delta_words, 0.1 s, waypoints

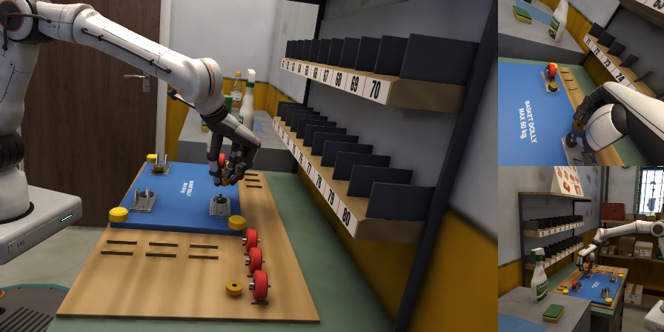R -26 329 879, -3 100 4, 71 0 71, 19, tips 21 46 176, 34 85 178, 9 87 178, -15 61 80, -31 60 72. Base. Camera 423, 4 31 95, 99 -12 0

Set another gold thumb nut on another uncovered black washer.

R left 6 down 8 near 22 tipnear 1 ccw 5 tipleft 1 close 14t502521493i498489496m499490496r500500500l501499500 B500501500
